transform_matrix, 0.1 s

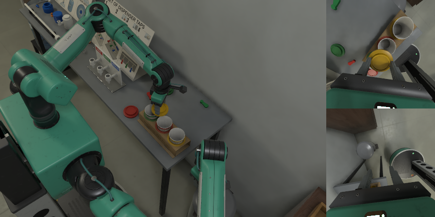R 403 -398 200, 0 1 -100, -100 0 0, 51. L 502 -22 165, 1 1 -100, -87 -50 -1, 56. Base. Camera -11 -630 1189, 40 46 -79, 78 -62 4
right matrix: 0.003 -1.000 0.005 0.403 -1.000 -0.003 0.007 -0.398 -0.007 -0.005 -1.000 0.200; gripper: 0.051
left matrix: 0.499 -0.867 0.006 0.502 -0.867 -0.499 0.012 -0.022 -0.007 -0.012 -1.000 0.165; gripper: 0.056
base: 0.000 0.000 0.000

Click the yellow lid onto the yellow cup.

right matrix: 0.003 -1.000 0.006 0.404 -1.000 -0.003 0.007 -0.398 -0.007 -0.006 -1.000 0.200
left matrix: 0.498 -0.867 0.010 0.506 -0.867 -0.498 0.007 -0.075 -0.001 -0.012 -1.000 0.157; gripper: 0.055
